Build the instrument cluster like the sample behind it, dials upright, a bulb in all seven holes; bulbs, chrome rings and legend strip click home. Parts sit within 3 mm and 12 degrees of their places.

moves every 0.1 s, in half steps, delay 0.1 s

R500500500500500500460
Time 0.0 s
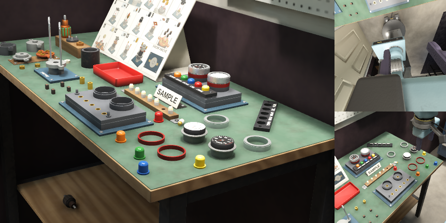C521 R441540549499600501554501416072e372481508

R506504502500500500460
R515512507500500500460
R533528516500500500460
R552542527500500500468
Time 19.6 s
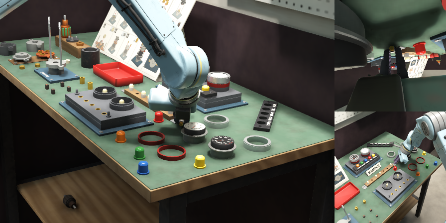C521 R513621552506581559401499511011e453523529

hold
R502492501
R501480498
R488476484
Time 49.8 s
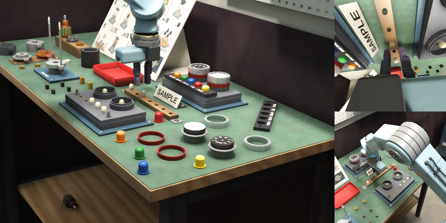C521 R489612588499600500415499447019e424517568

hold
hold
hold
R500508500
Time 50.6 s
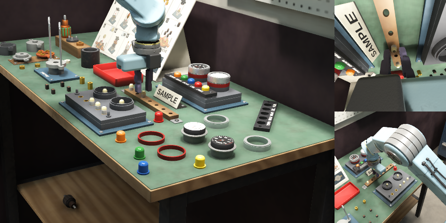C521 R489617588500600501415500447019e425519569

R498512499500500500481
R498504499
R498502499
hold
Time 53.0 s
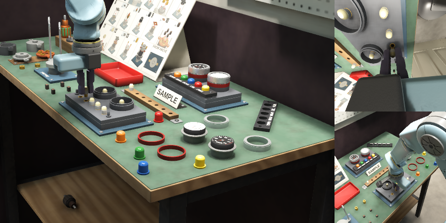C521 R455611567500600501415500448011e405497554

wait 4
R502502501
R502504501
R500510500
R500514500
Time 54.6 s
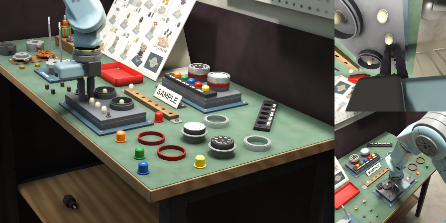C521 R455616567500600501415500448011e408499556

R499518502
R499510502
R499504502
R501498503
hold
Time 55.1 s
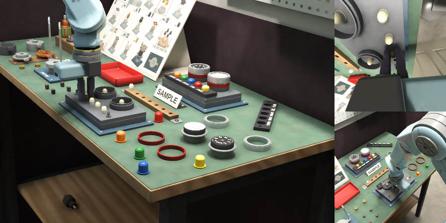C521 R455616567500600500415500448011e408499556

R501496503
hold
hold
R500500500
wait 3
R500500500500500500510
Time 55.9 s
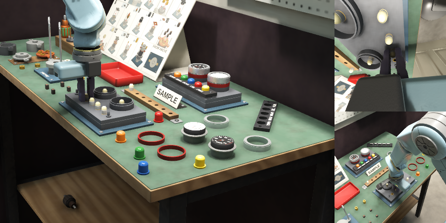C521 R455616567500600501415500448011e408499556

R500500500500500500505
hold
hold
R500498500
R501492503
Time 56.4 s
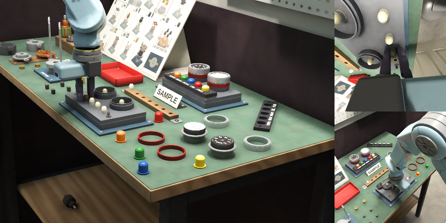C521 R455616567500600501415500448016e408499556

R501484503
R502472501
R508466509500500500503
R520468529
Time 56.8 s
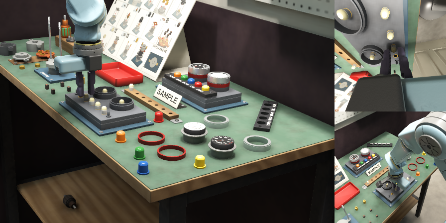C521 R455611567500600501415500448016e406498555

R538476554
R552486575
R560496584
R564504589
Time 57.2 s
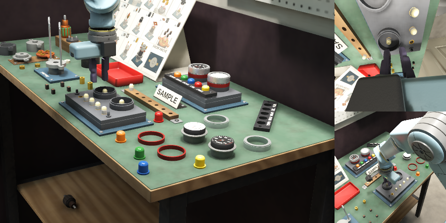C521 R464606580499600501415500448019e406500559

R565512587
R560518582501500498500
R550524568
R531526543
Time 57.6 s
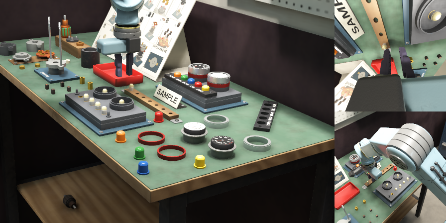C521 R476608596499600500415500448019e414512570

R516522522
hold
hold
hold
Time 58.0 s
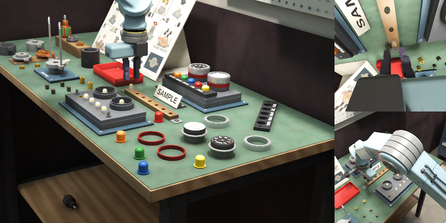C521 R481613602500600500415500447019e418518574

hold
hold
R501508498
R499516497
R499530497
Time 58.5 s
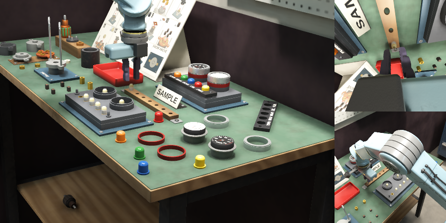C521 R481614602500600501415500447019e418518574

R500534500
R500526500
R498514499500498500481
R496506499
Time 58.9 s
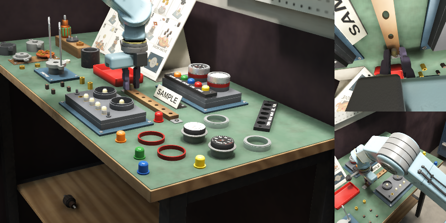C521 R481619602500600501415500447019e420521576

R496502499500500500500
hold
hold
hold
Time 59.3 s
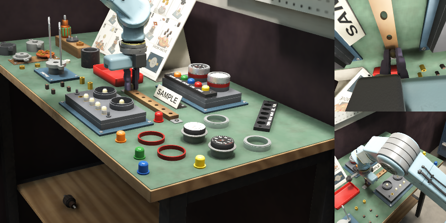C521 R480620602500600501415500447011e419521576

hold
hold
R500484500
R498466499
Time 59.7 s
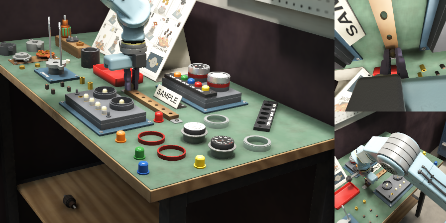C521 R480620602500600500415500447011e419521576

R490458491
R479460479
R463462463
R447462448
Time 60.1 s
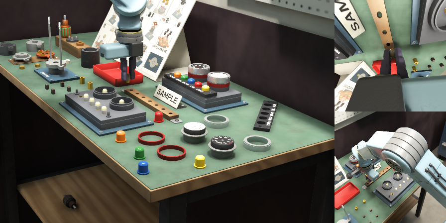C521 R477611599500600501415501447011e416516573

R437470441
R434480437
R432488435
R432498435
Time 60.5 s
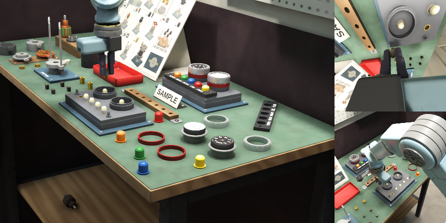C521 R465606588500600501415501447011e406503564

R440514444
R450528453
R470530470
R489524488
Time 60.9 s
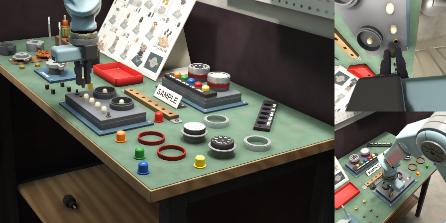C521 R451609574500600501415501447011e401497557

R499514497
hold
hold
hold
hold
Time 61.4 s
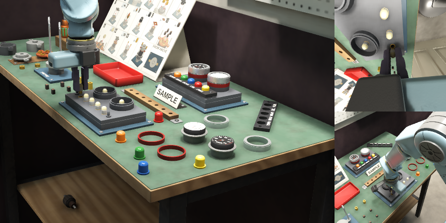C521 R451611573500600500415500447011e402497557

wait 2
R500502500
R500506500
R500510500
R500512500
R498514499
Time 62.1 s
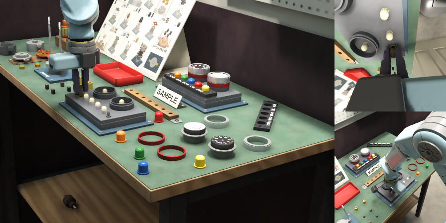C521 R451613574500600500415500447011e402498558

R498516499
R500518500
R500518500
R498520499
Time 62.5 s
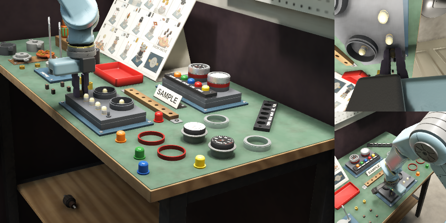C521 R451615573500600500415500447011e404499559

R498526499
R498528499
R497526501
R497518501
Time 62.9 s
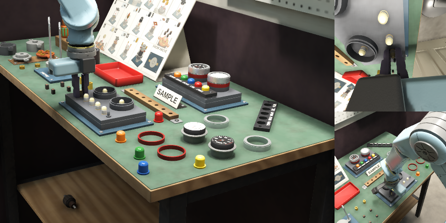C521 R451616573500600501415501447011e405499559

R499510502
R499504502
R499498502
hold
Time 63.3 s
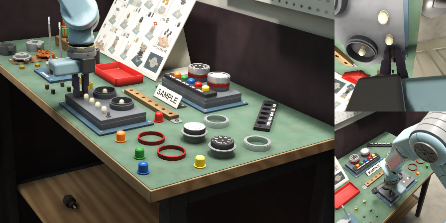C521 R451616573500600500415500447011e404499559

hold
R500500500
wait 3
R500500500500500500510
R500500500500500500505
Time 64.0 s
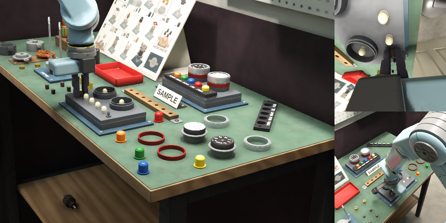C521 R451616573500600500415500447011e404499559

hold
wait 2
R499496502
R501490503
R501478503
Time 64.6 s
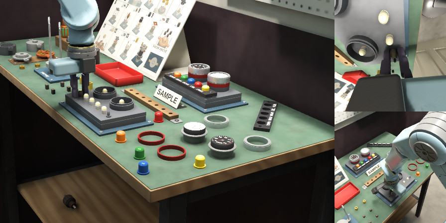C521 R451615573500600500415500447016e404499559

R503468499500500500512
R513462485
R531462468
R553470445
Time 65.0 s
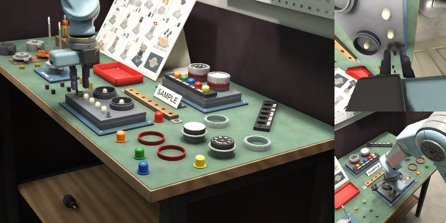C521 R452609573500600501415501447023e401497556

R568478429
R575488421
R576492419
R576496419
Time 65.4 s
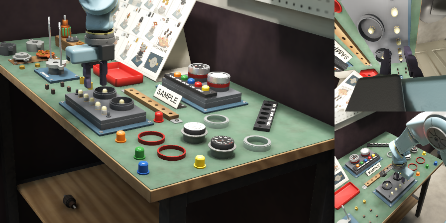C521 R465604559500600501415501447028e408496549

R576498419
R577502419497500501500
R577504419
R575506421
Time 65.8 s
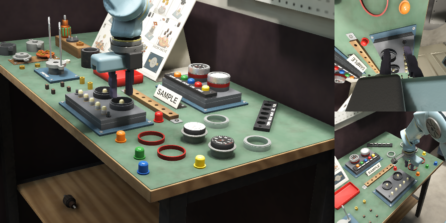C521 R482603541500600500415500447028e420499543

R575506421
R576510419
R576512419
R576514419
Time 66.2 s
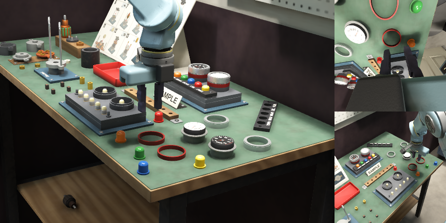C521 R498605524499600500415500447028e434506536

R574518423
R569524425
R566528430
R546528452
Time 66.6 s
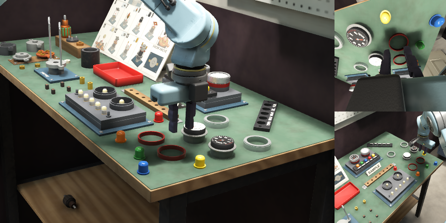C521 R514609506499600500415499447028e448516527

R527528473
R512518489
hold
hold
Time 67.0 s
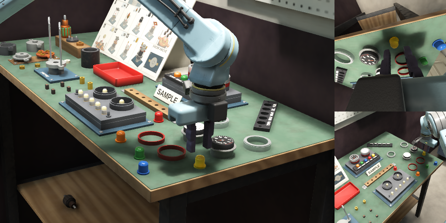C521 R521614499500600500415500447028e454523522

hold
hold
R500506500
R502514501
R502528501
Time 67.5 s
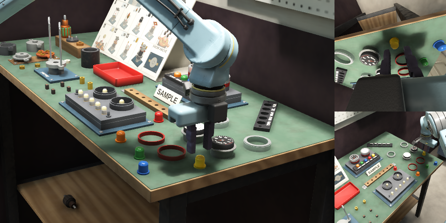C521 R521615499500600500415500447028e454523522

R502536501
R500530500
R498514499500500500488
R496504499
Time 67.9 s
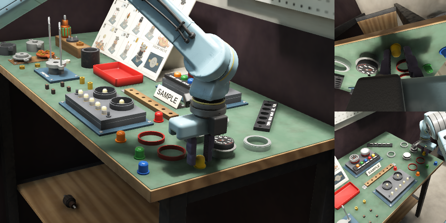C521 R521621499500600500415500447028e457526522

hold
hold
hold
hold
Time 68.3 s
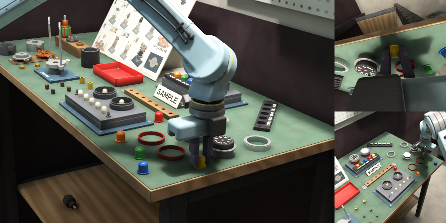C521 R521621499500600500415500447019e457526522

hold
R500500500500500500497
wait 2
R500488500
R497476501
R486468512
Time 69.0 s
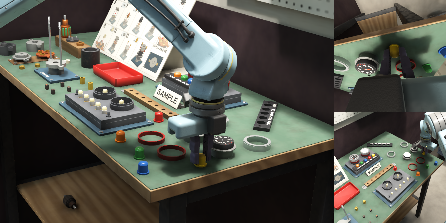C521 R521620499500600500415500447018e456526522

R471466527
R453462544
R436464558
R427470567
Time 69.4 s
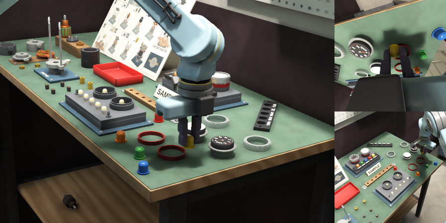C521 R513612506500600500415500447018e450518525

R424474569
R426478569
R424480569
R424486569
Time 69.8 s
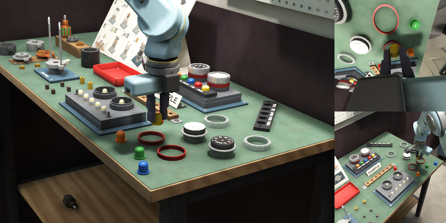C521 R499607519500600500415500447018e436507534

R424488569
R424490570
R424494570
R430502564
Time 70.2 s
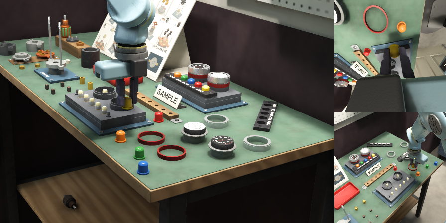C521 R482605534500600500415500447018e422499540

R438510556
R458518539502500501500
R476520522
R491514508
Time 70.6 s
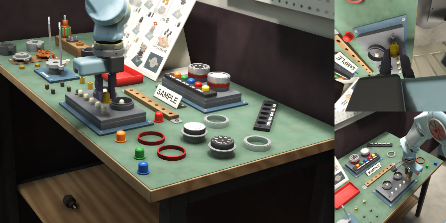C521 R469607546500600500415500447018e414496544

hold
R500500500
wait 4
R500502500
R500504500
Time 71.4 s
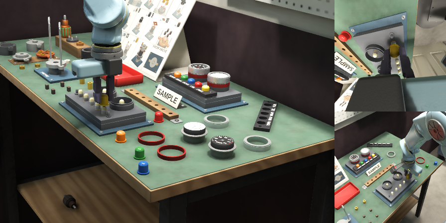C521 R468608547500600500415500447018e414497545

R499512502
R499518502
R500520500
R500518500
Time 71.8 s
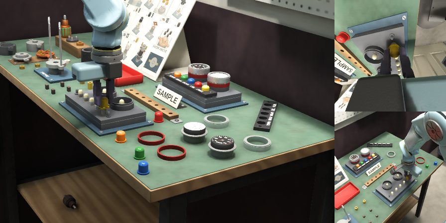C521 R468610547500600500415500447018e416498546

R500516500
R500512500
hold
R500502500
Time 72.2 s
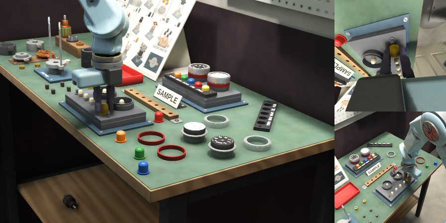C521 R468614547500600500415500447018e418499547

hold
hold
R500500500
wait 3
R500500500500500500506
hold
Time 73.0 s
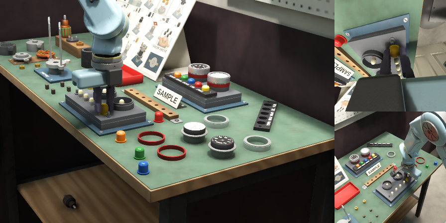C521 R468614547500600500415500447018e418499547

hold
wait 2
R502496501
R504486501
R502472501
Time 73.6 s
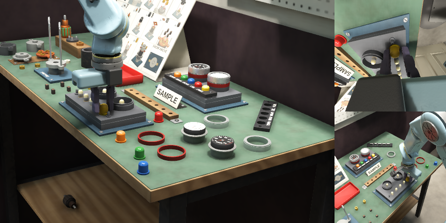C521 R468614547500600500415500447024e418499546

R506466502500494500504
R519472508500476500500
R533484515500458500500
R547496519500444500500
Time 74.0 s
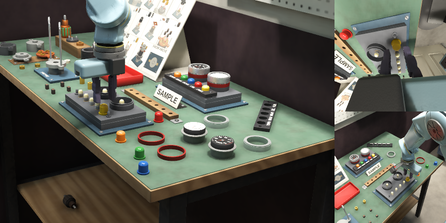C521 R470608548500600501420500441028e415497545

R556502522500436500500
R558506522500434500500
R558510522500432500500
R558514522500432500500
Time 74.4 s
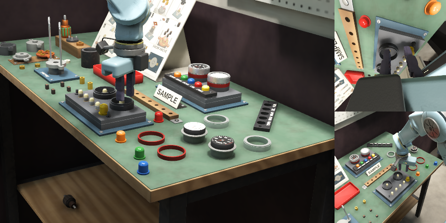C521 R482607552499600500454500411028e423501543

R554516523501436498500
R550520520501438498500
R541522517500446500500
R524522510500462500500
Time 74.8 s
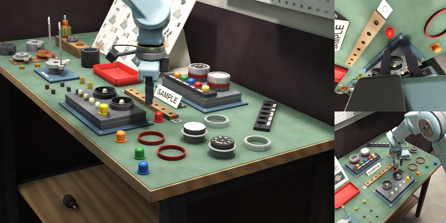C521 R493611557500600500501500400028e433508542

R509514505501480498500
R502506501501492498500
R500502500500498500500
hold
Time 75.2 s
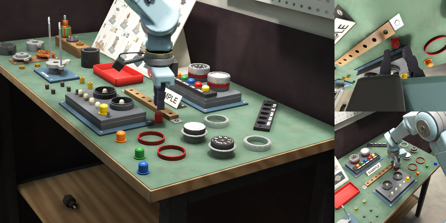C521 R497614558500600500521500402028e437511541

hold
hold
R500508500
R501518498
R501530498
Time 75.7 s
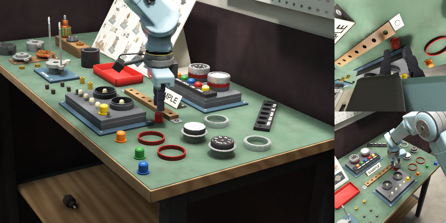C521 R497615558500600500521500402028e437511542

R500536500
R500528500
R503514499500500500488
R501504498
